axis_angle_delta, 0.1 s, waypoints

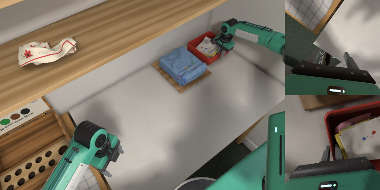R 689 -580 38, 0 1 -100, 100 4 0, 17. L 397 291 216, -15 -9 -98, 54 -84 0, 81. Base. Camera 134 279 938, 52 -26 -81, -53 -84 -7

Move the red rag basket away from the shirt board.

right position: -0.1 0.0 0.1; rotation: 0.42 -0.91 -0.05 0.7; gripper: 1.9
left position: 0.0 0.1 0.0; rotation: 0.40 -0.39 -0.83 0.8
base: 0.0 0.0 0.0
